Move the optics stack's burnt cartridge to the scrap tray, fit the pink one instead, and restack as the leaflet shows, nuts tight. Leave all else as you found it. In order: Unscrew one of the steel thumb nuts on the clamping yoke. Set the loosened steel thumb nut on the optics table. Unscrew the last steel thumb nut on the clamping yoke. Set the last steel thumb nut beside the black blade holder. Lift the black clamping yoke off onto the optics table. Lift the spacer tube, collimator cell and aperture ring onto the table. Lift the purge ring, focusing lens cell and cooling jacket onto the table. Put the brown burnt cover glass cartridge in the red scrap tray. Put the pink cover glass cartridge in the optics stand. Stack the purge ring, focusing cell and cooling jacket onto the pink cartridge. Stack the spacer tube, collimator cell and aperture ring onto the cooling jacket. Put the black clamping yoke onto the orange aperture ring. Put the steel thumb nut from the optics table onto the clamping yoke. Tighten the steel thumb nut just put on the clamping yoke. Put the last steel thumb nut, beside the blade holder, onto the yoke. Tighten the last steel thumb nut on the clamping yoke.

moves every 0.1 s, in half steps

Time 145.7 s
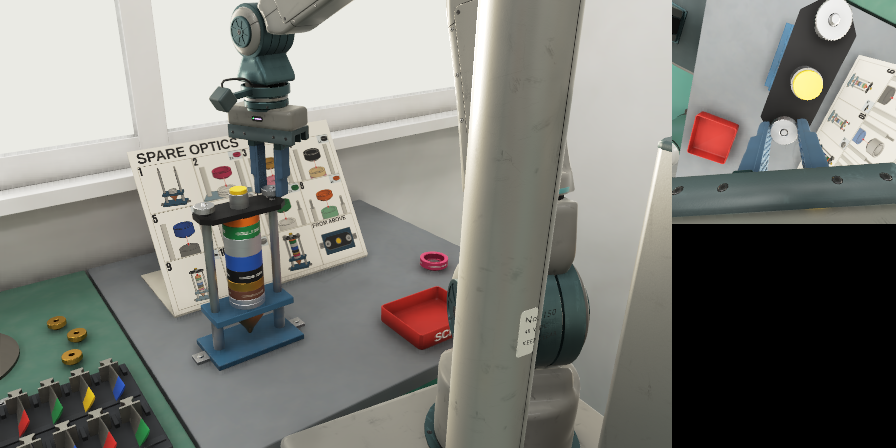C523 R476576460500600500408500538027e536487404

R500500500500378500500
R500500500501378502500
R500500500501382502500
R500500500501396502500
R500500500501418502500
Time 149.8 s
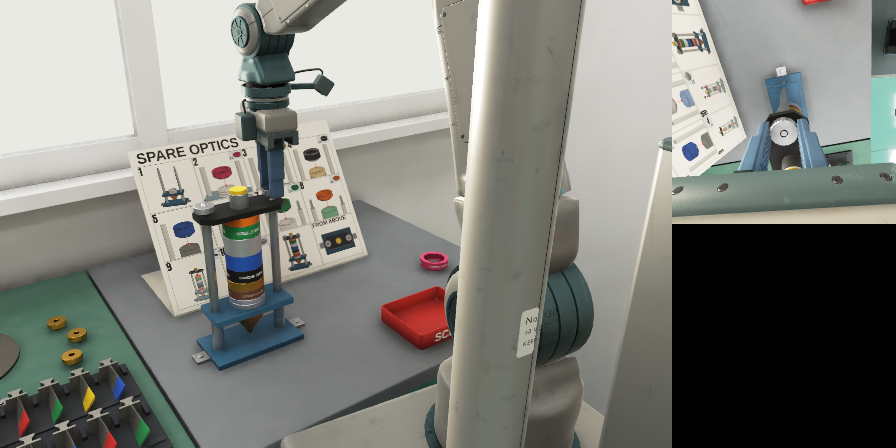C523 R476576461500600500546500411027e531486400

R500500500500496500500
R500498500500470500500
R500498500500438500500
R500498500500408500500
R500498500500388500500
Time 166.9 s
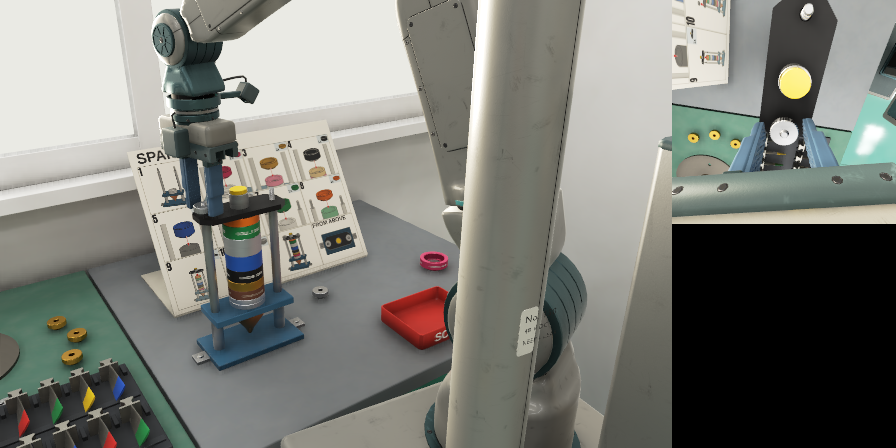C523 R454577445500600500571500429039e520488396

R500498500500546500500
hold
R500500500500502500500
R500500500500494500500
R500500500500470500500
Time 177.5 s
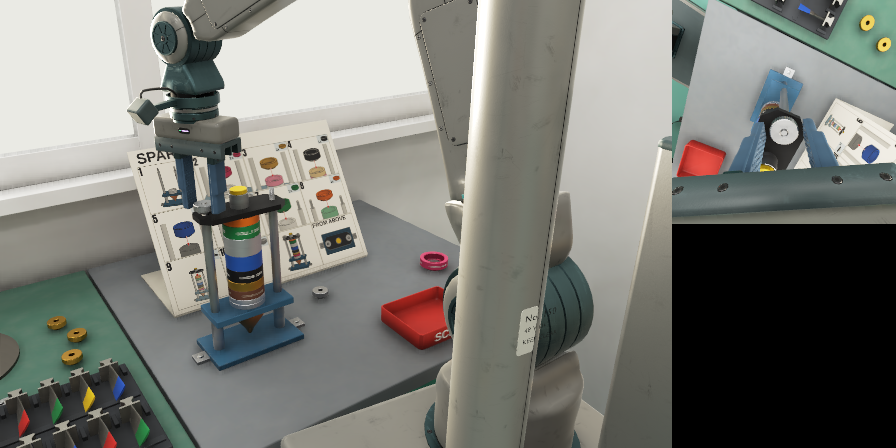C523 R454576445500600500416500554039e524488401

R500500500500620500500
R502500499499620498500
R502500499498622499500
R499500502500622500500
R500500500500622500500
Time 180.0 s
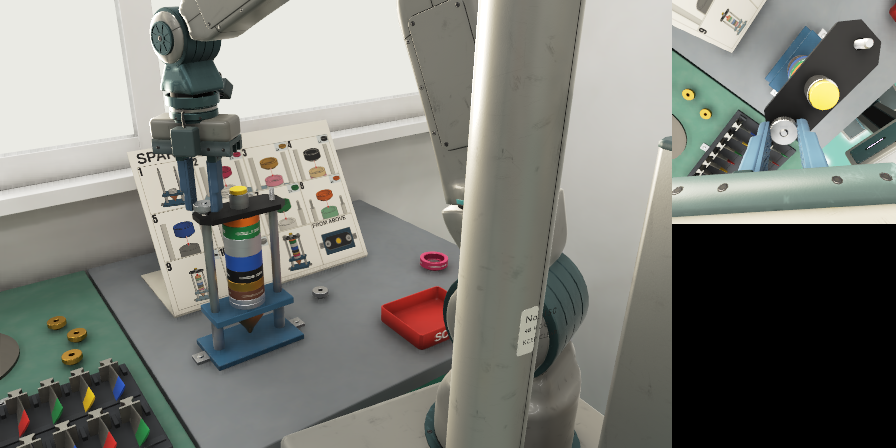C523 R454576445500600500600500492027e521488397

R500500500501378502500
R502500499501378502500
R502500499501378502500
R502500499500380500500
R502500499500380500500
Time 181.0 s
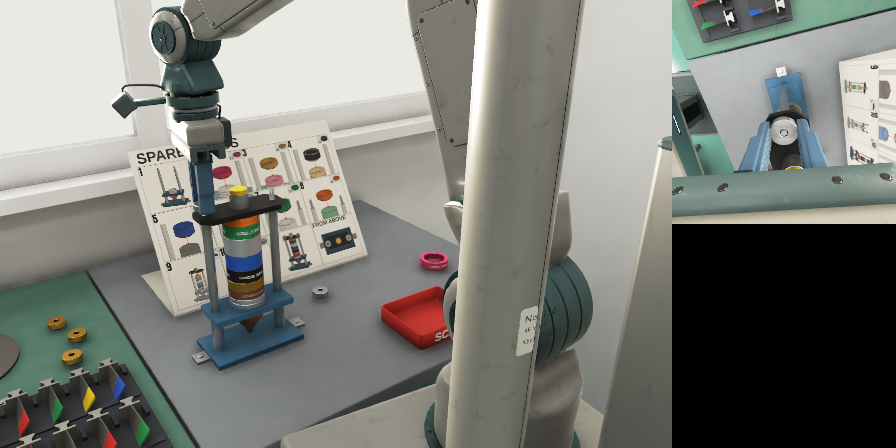C523 R454576445500600500445500584027e524488401

R500500500501378502500
R500500500501378502500
R500500500500378500500
R500500500501378502500
R500500500501378502500
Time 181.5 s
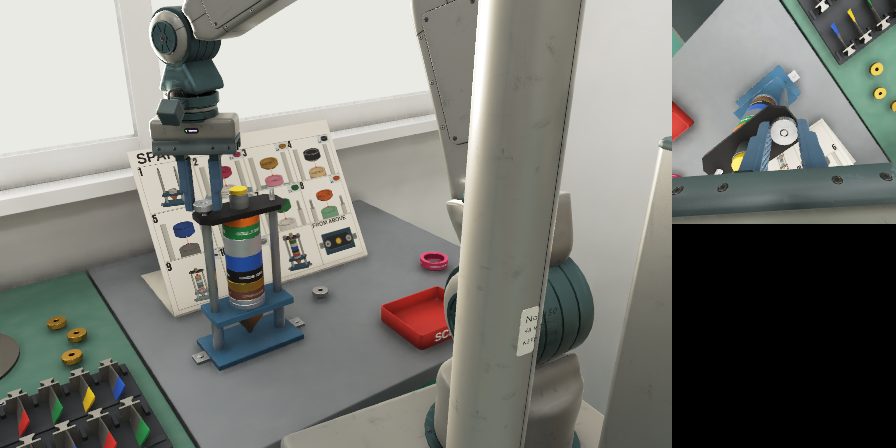C523 R454576445500600500401500488027e525488403

R500500500501382502500
R500500500501398502500
R500500500501420502500
R500500500500454500500
hold
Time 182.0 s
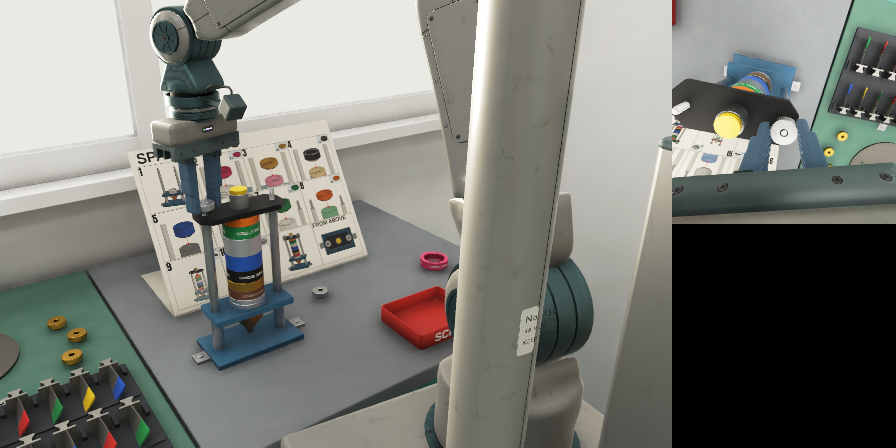C523 R454576445500600500440500420027e527489406

hold
hold
R500500500498500501512
hold
R500500500500500500500
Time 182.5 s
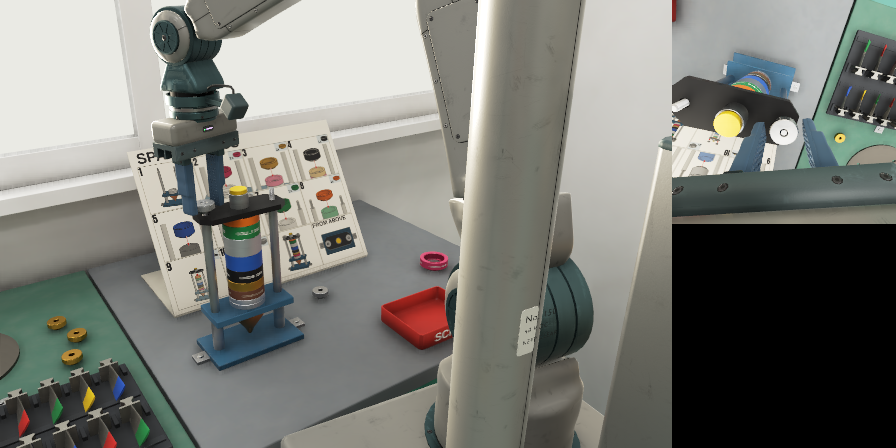C523 R454576445500600500441500419039e527489406

hold
R500500500500516500500
R500500500500546500500
R500500500500576500500
R500500500500602500500
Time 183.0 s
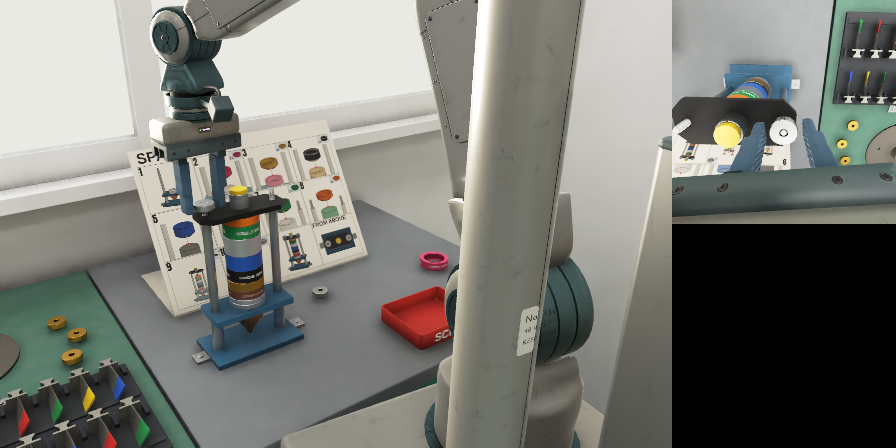C523 R454576445500600500419500441039e526488405

R501500502500616500500
R500500500499622498500
R500498500499622498500
R500498500500622500500
R502500499500620500500
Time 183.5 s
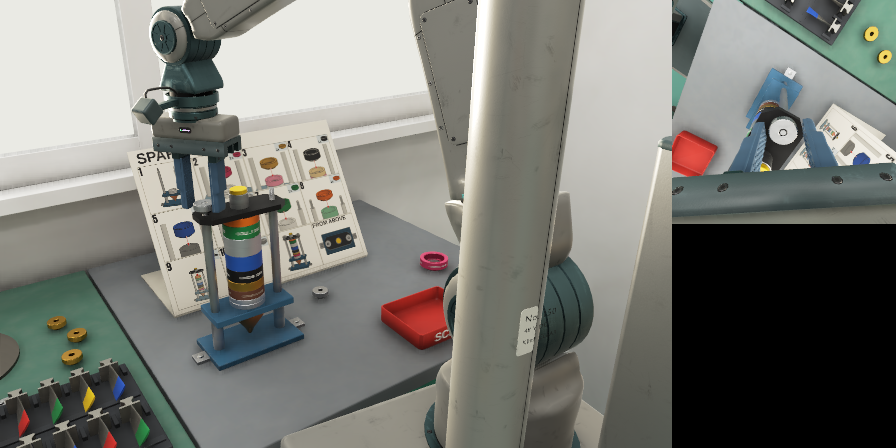C523 R454576445500600500411500545039e524488402

R502500499500620500500
R500500500499622498500
R500500500499622498500
R501500502500622500500
R501500502500622500500
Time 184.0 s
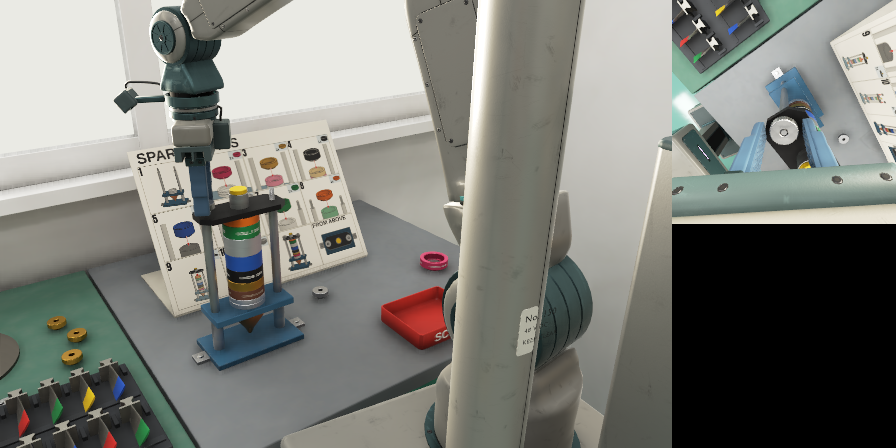C523 R454576445500600500500500600039e523488400

R500500500498622501500
R500500500498622501500
R500500500499622498500
R500500500499620498500
R500500500500620500500
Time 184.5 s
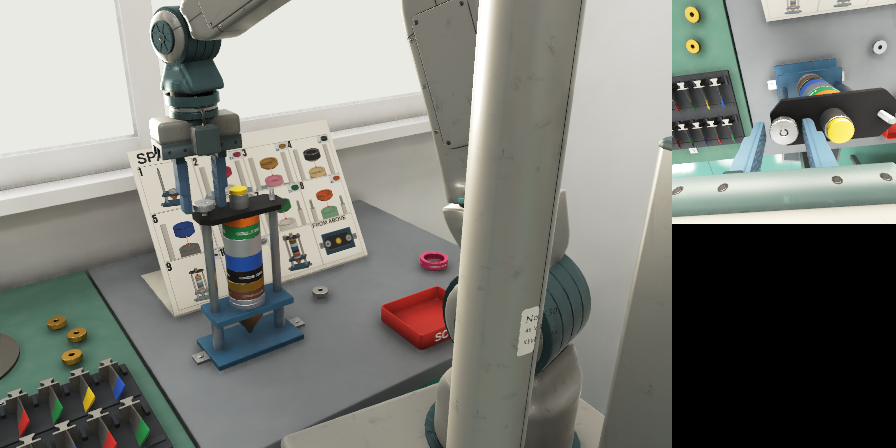C523 R454576445500600500590500544039e521488398

R502500499500622500500
R502498499500622500500
R500500500500622500500
R500500500500612500500
R500500500500592500500
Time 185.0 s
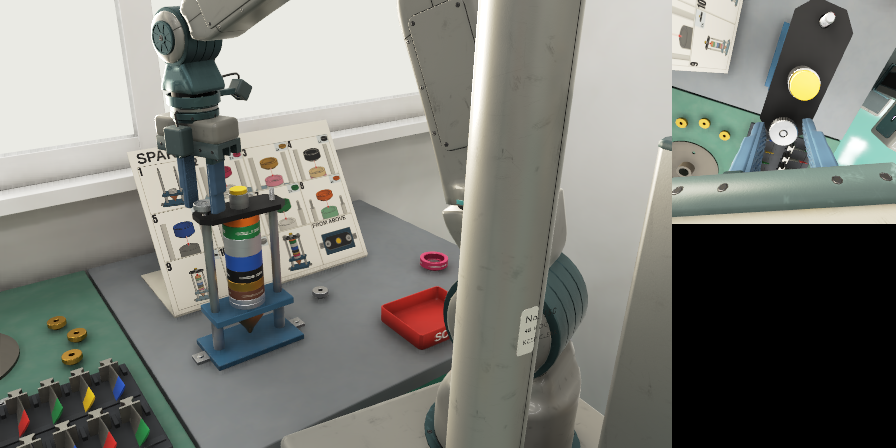C523 R454576445500600500581500441039e520488396

R500498500500562500461
R500500500500530500500
hold
hold
R501500502500482500500
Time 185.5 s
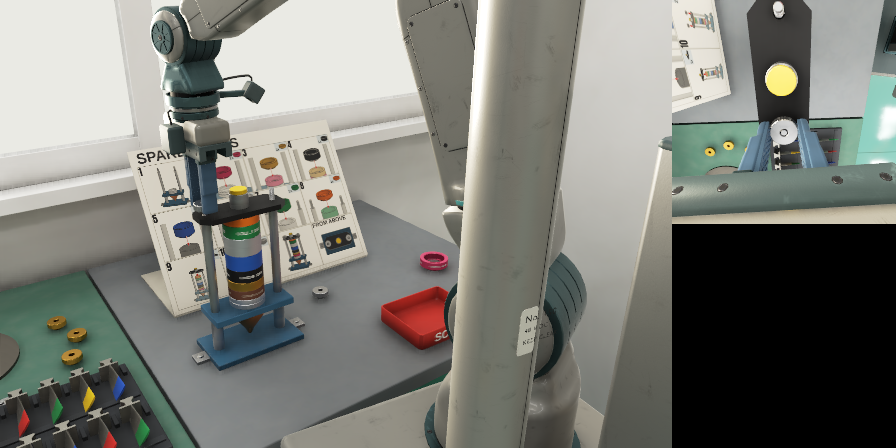C523 R454576445500600500561500420027e520488395

R501500502500454500500
R501500502500424500500
R500500500500398500500
R500500500500382500500
R500500500500378500500
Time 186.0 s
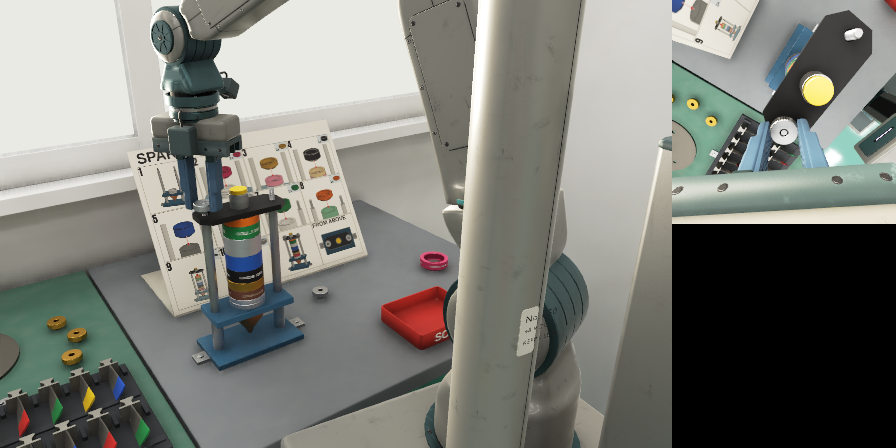C523 R454576445500600500598500481027e521488397

R500500500500378500500
R500500500501378502500
R500500500501378502500
R500500500501380502500
R500500500500380500500
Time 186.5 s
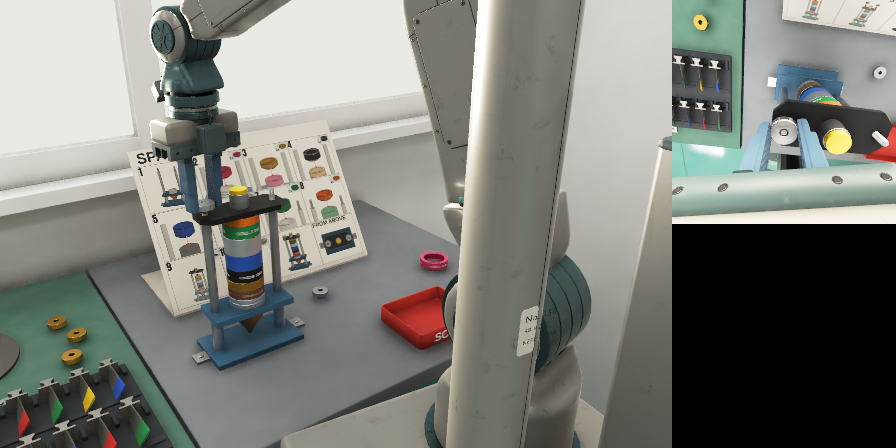C523 R454576445500600500560500580027e522488399

R500500500500378500500
R500500500501378502500
R500500500501378502500
R500500500500378500500
R500500500500378500500
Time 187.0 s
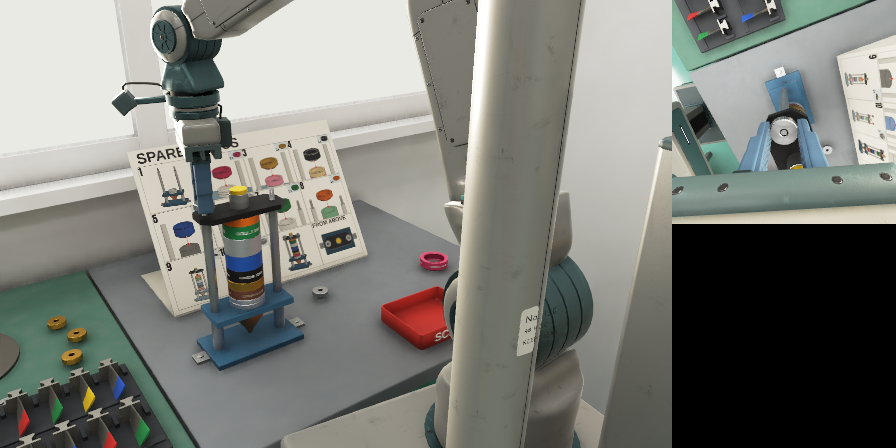C523 R454576445500600500455500589027e524488401

R500500500501378502500
R500500500501378502500
R500498500500378500500
R500496500501378502500
R500494500501378502500
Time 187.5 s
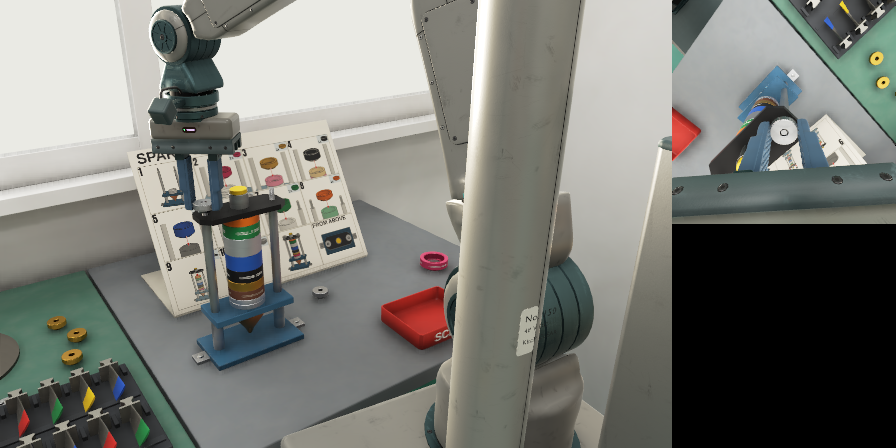C523 R454576445500600500400500499027e525488403

R500494500501378502500e505500503
R500494500501390502500
R500496500500408500500
R500498500500436500500
R500500500500470500500
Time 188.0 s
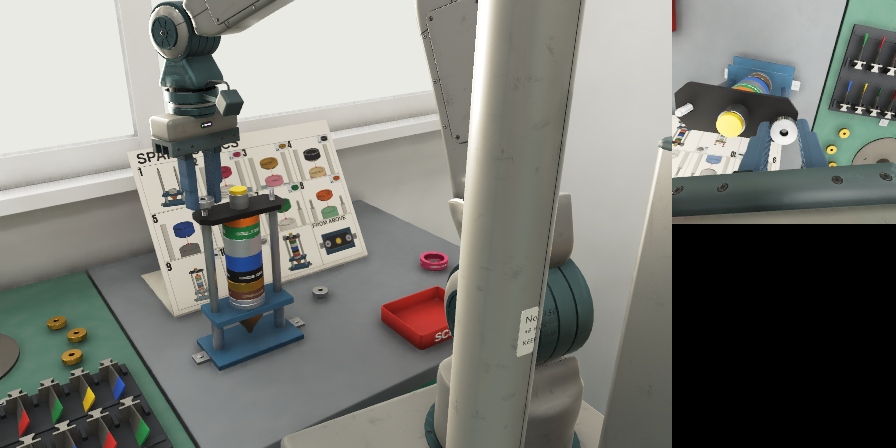C523 R454575445500600500438500421027e526488405

hold
hold
R500490500
R500480500
R501470498500502500500
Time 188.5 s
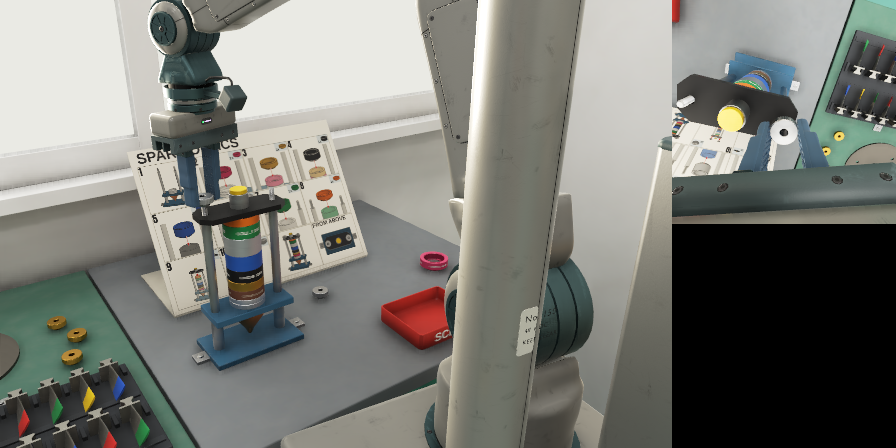C523 R454573445500600500441500419027e527488404

R501468489500508500500
R500472460500532500500
R499486427500558500500
R498520411500586500500
R498556413499606498500
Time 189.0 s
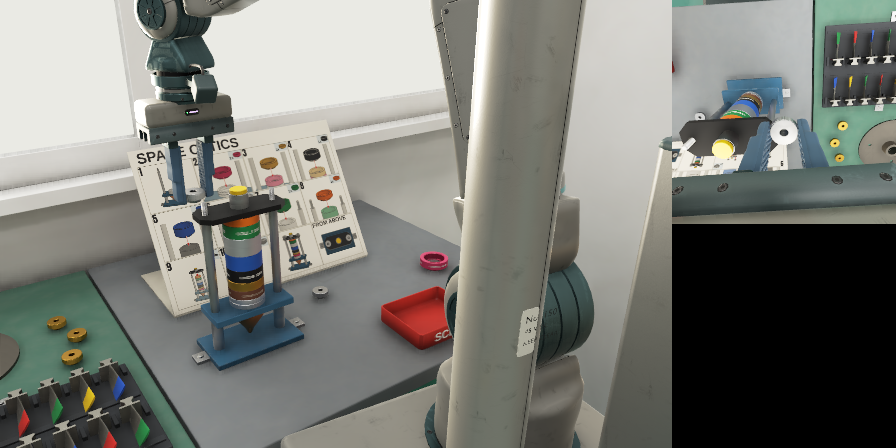C523 R453569432500600501414500449027e529486395

R499590429498616499500
R498608446498618501500
R500618460500618500500
R501622468500620500500
R499624477500620500500
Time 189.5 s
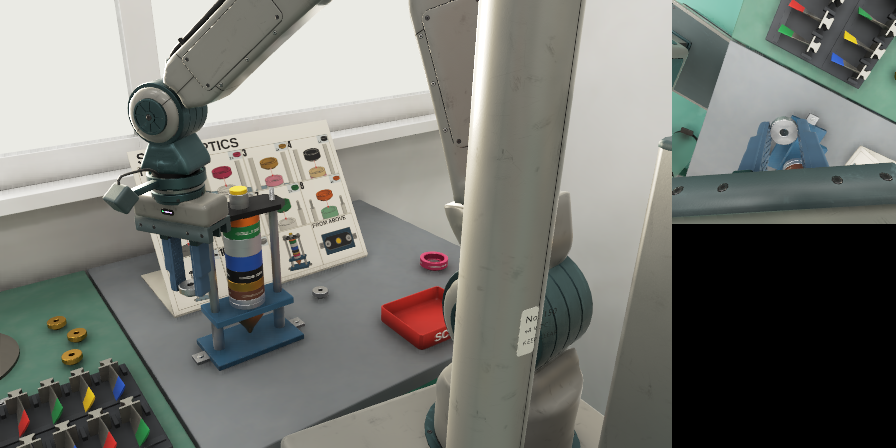C523 R453598418500600500414500551027e521488398

R500624485500618500500
R500624492500610500500
R501620496500598500500
R502600499500570500500
R501576502500542500500
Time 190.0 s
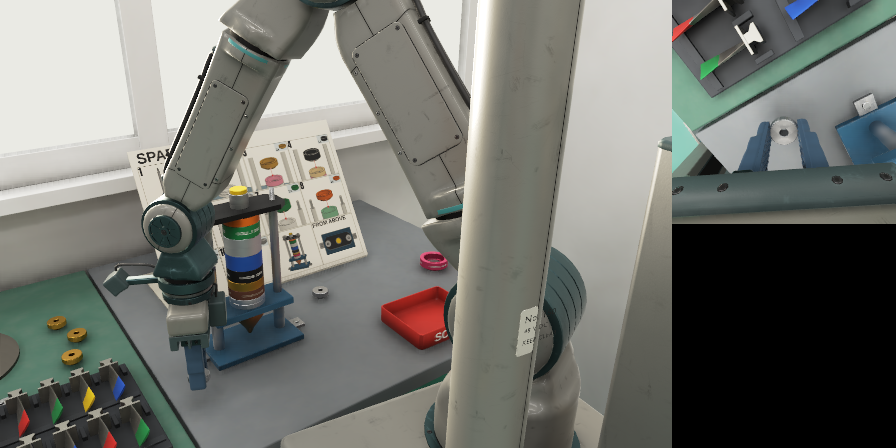C523 R453629416500600500487500599027e501498405

R502546499500518500500
R500526500
R500510500
hold
hold
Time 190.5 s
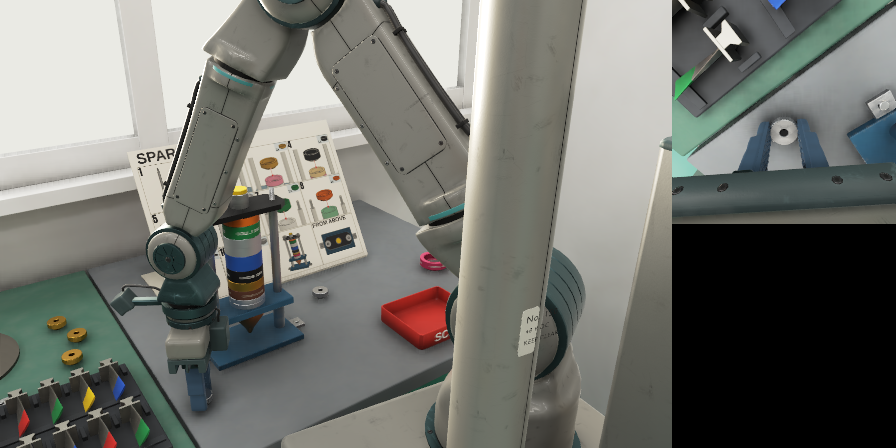C523 R453636416500600500495500600027e496501406

R500500500
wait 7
R500500500500500500515
hold
hold
hold
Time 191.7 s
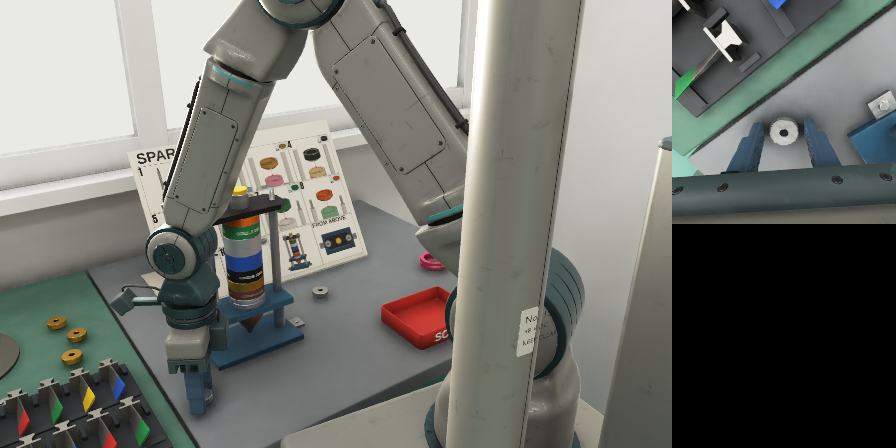C523 R453636416500600500495500600042e496501406

R500496500
R500482500500502500500
R501458502500506500500
R501420502500516500500
R500388500500530500500
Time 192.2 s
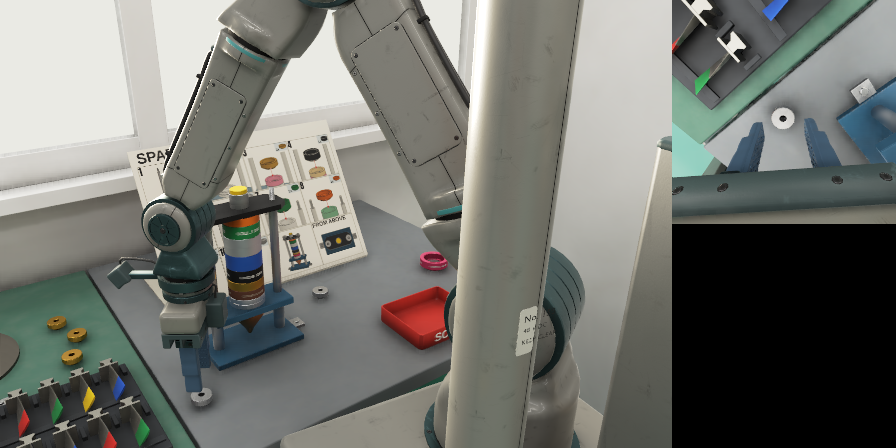C523 R453624416500600500503500600042e502497403

R500370500500552500500
R501368504500574500500
R504368511499594498500
R506368521499610498500
R512374540499618498500
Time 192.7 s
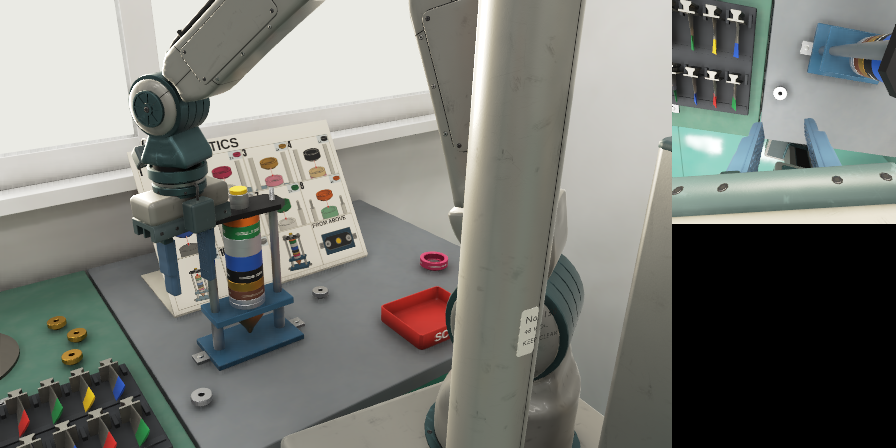C523 R454589419500600500574500568042e522486390

R518382559499618498500
R525398582500614500500
R530418599500604500500
R537446612498586499500
R535476613499566498500
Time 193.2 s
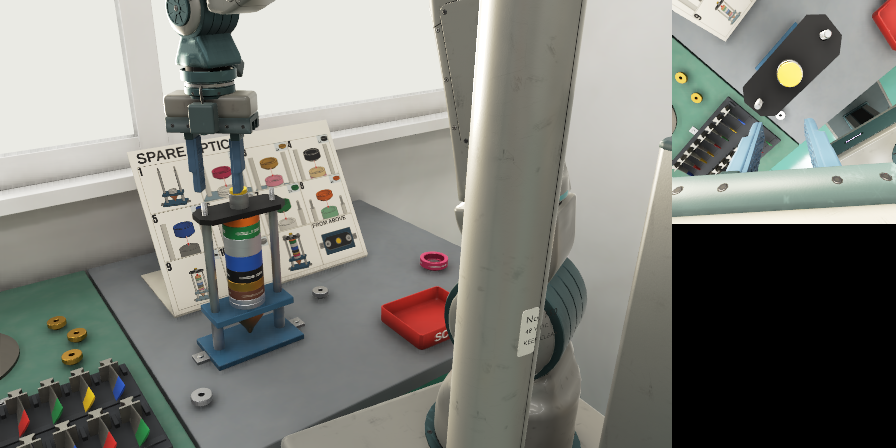C523 R462567443500600499599500483042e529485390

R527510588500542500500
R516534554502522499500
R510544524502510499500
R502542508
R500528500
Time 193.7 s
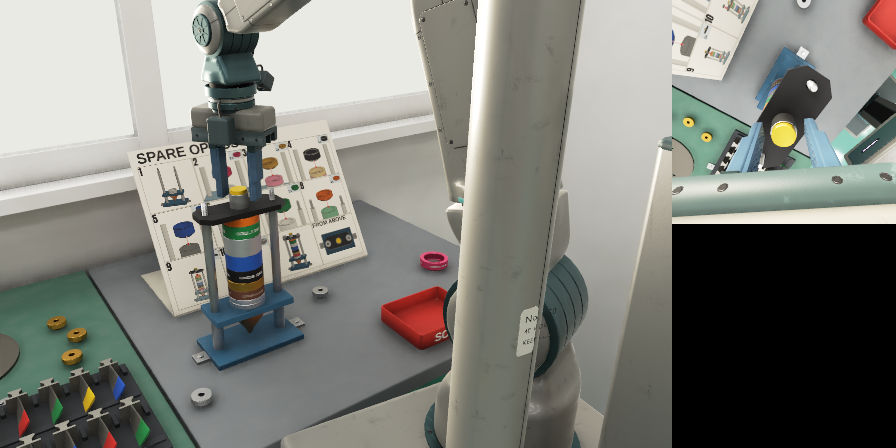C523 R465576453500600500595500468042e524487395

R500512500500498500460
R500502500500500500460
R500500500500500500466
hold
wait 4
R500488500
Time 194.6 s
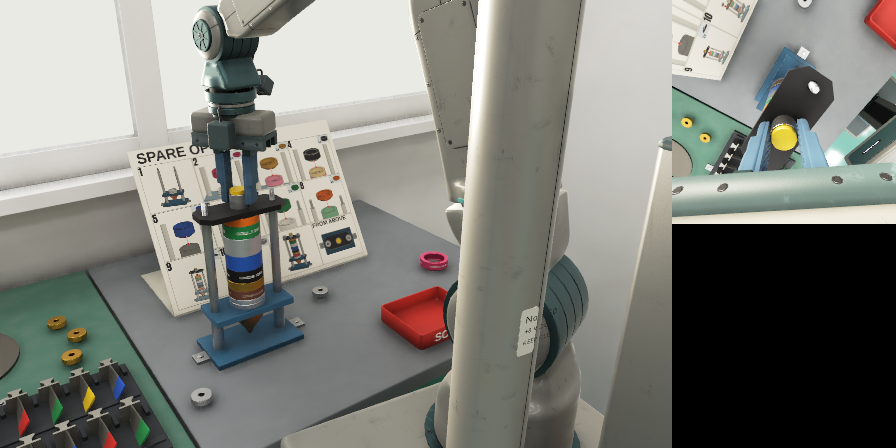C523 R465576453500600500595500468027e524487396

R500474500
R500462500
R501456498
R506448494
R512442484
